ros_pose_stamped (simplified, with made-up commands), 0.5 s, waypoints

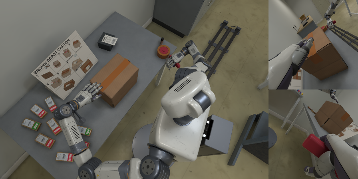R 150 -586 -20, 21 35 -91, 47 78 41, 55, tips 15 12 125, 21 82 125, 4 82 125, -12 82 121, -27 84 110. L 526 6 227, -7 -30 -95, 20 93 -31, 30, tips 56 -104 74, 27 -144 96, 4 -153 102, -18 -145 97, -40 -122 85. Base. Camera 174 244 1227, 13 -37 -92, -92 -40 3
right_pose: {position: {x: 0.1496, y: -0.5859, z: -0.0197}, orientation: {x: 0.260, y: 0.942, z: 0.203, w: 0.056}}
right_gripper: {position: 0.0551}
right_thumb: {thumb_x: 0.0151, thumb_y: 0.0116, thumb_z: 0.1246}
right_index: {index_x: 0.0213, index_y: 0.0816, index_z: 0.1253}
right_middle: {middle_x: 0.0043, middle_y: 0.0819, middle_z: 0.1253}
right_ring: {ring_x: -0.0122, ring_y: 0.0823, ring_z: 0.1214}
right_little: {little_x: -0.0271, little_y: 0.0842, little_z: 0.1097}
left_pose: {position: {x: 0.5264, y: 0.0064, z: 0.2275}, orientation: {x: -0.105, y: -0.982, z: 0.157, w: 0.018}}
left_gripper: {position: 0.0300}
left_thumb: {thumb_x: 0.0555, thumb_y: -0.1036, thumb_z: 0.0745}
left_index: {index_x: 0.0266, index_y: -0.1438, index_z: 0.0965}
left_middle: {middle_x: 0.0043, middle_y: -0.1534, middle_z: 0.1020}
left_ring: {ring_x: -0.0176, ring_y: -0.1451, ring_z: 0.0971}
left_little: {little_x: -0.0398, little_y: -0.1225, little_z: 0.0848}
base: {forward: 0.0000, left: 0.0000, turn_left: 0.000}

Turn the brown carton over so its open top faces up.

right_pose: {position: {x: 0.1370, y: -0.6079, z: 0.0364}, orientation: {x: 0.263, y: 0.942, z: 0.201, w: 0.060}}
right_gripper: {position: 0.0557}
right_thumb: {thumb_x: 0.0155, thumb_y: 0.0120, thumb_z: 0.1249}
right_index: {index_x: 0.0211, index_y: 0.0824, index_z: 0.1253}
right_middle: {middle_x: 0.0044, middle_y: 0.0817, middle_z: 0.1252}
right_ring: {ring_x: -0.0122, ring_y: 0.0818, ring_z: 0.1214}
right_little: {little_x: -0.0271, little_y: 0.0847, little_z: 0.1093}
left_pose: {position: {x: 0.5257, y: 0.0067, z: 0.2278}, orientation: {x: -0.103, y: -0.982, z: 0.155, w: 0.017}}
left_gripper: {position: 0.0308}
left_thumb: {thumb_x: 0.0551, thumb_y: -0.1043, thumb_z: 0.0746}
left_index: {index_x: 0.0266, index_y: -0.1439, index_z: 0.0964}
left_middle: {middle_x: 0.0043, middle_y: -0.1533, middle_z: 0.1021}
left_ring: {ring_x: -0.0177, ring_y: -0.1451, ring_z: 0.0970}
left_little: {little_x: -0.0399, little_y: -0.1232, little_z: 0.0839}
base: {forward: -0.0001, left: -0.0008, turn_left: 0.000}
